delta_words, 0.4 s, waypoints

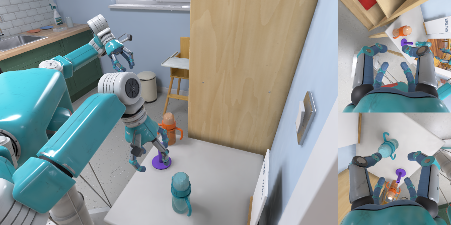R -54 415 410, 27 96 2, -73 19 65, 74, tips 0 -44 123, 44 0 123, 0 44 123, -44 0 123. L -195 359 895, 53 77 -36, 79 -60 -12, 46, tips 0 29 123, 30 0 123, 0 -30 123, -29 0 123. Base. Camera 657, -2 56 83, 100 3 0

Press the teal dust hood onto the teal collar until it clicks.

done
